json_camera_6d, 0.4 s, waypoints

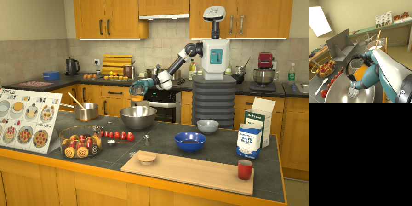R -107 -70 1677, -34 71 -61, -94 -20 29, 76, tips 14 1 125, 21 91 126, 4 93 125, -13 91 122, -28 90 109. Base. Camera 557, -1 -97 -25
{"arm": {"position": [-0.107, -0.070, 1.677], "rotation": [-0.088, -0.676, -0.732, -0.936, -0.196, 0.293], "gripper": 0.076, "thumb": [0.014, 0.001, 0.125], "index": [0.021, 0.091, 0.126], "middle": [0.004, 0.093, 0.125], "ring": [-0.013, 0.091, 0.122], "little": [-0.028, 0.090, 0.109]}, "base": [0.000, 0.000, 0.000]}

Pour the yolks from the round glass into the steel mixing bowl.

{"arm": {"position": [-0.133, -0.058, 1.703], "rotation": [-0.132, -0.669, -0.732, -0.893, -0.241, 0.380], "gripper": 0.061, "thumb": [0.016, 0.031, 0.123], "index": [0.020, 0.076, 0.126], "middle": [0.004, 0.084, 0.125], "ring": [-0.013, 0.087, 0.122], "little": [-0.027, 0.090, 0.109]}, "base": [0.000, 0.000, 0.000]}
